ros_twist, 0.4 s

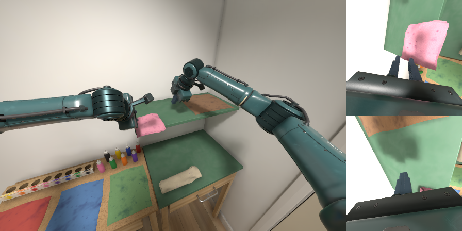R 657 -136 1226, 53 23 -81, -81 -15 -57, 0. L 546 52 1224, 79 -11 -61, -62 -10 -78, 23. Base. Head -12 30. Camera 118 -18 1461, 85 -18 -50, -21 -98 0

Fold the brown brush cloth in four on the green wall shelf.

right_twist: {linear: {x: 0.008, y: -0.023, z: -0.002}, angular: {x: 0.00, y: 0.00, z: 0.00}}
right_gripper: {position: 0.000}
left_twist: {linear: {x: -0.017, y: -0.018, z: -0.003}, angular: {x: 0.00, y: -0.07, z: 0.00}}
left_gripper: {position: 0.028}
cmd_vel: {linear: {x: 0.000, y: 0.000}, angular: {z: 0.000}}
head: {pan: 0.00, tilt: 0.00}
